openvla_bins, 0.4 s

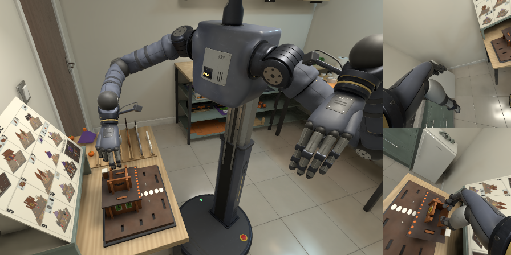R -268 124 776, -1 86 51, 16 51 -85, 22, tips 15 28 124, 23 65 126, 6 66 125, -10 41 62, -22 40 57. L 250 56 457, -3 84 54, 73 -35 58, 96, tips 15 12 123, 21 -106 124, 4 -106 125, -13 -107 122, -28 -104 102. Base. Camera 731, 3 -84 -54

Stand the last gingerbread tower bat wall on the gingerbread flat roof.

109 95 214 129 201 176 59 128 128 128 128 128 128 128 128 128 128 128 130 128 128 129 128 128 128 128 128 128 255 128 128 128 128 128 128 128 128 128 128 128 128 128 128 128 128 128 128
